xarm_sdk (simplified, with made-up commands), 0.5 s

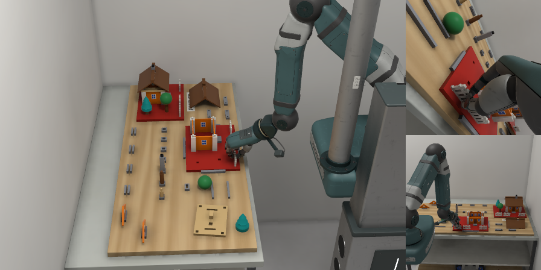R 246 398 50, 38 9 -92, 0 99 10, 0, tips 15 38 125, 16 57 126, 7 44 70. Base. Camera -1095 533 1118, 81 -2 -59, -3 -100 -1
arm.set_servo_cartesian([246.4, 397.9, 50.4, 173.6, 22.5, 177.5])
arm.set_gripper_position(0)
arm.move_thumb(15.3, 38.0, 124.7)
arm.move_index(15.9, 57.1, 125.6)
arm.move_middle(6.6, 43.8, 69.5)
base.move(0.0, 0.0, 0.0)

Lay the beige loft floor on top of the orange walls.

arm.set_servo_cartesian([246.5, 398.1, 50.4, 173.6, 22.5, 177.5])
arm.set_gripper_position(103)
arm.move_thumb(15.3, 27.8, 124.7)
arm.move_index(14.9, 65.7, 125.5)
arm.move_middle(6.6, 43.8, 73.1)
